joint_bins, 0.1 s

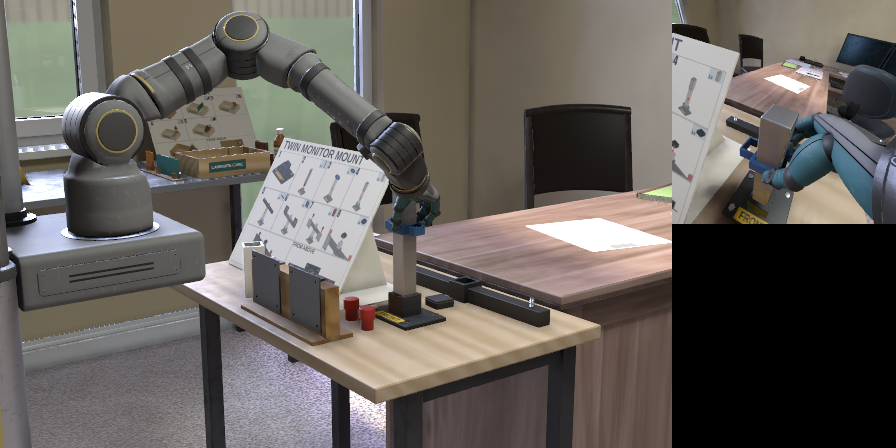R joints -3 59 -51 92 101 76 -76, 536 -136 171, 0 54 -84, 100 1 1, 36, tips 12 14 105, 20 63 105, 5 63 105. Torso joints 588. Base. Camera -382 -1373 514, 52 83 -22, 85 -53 -2

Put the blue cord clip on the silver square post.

132 135 134 125 133 125 123 65 128 128 128 128 128 128 128 128 128 128 128 128 128
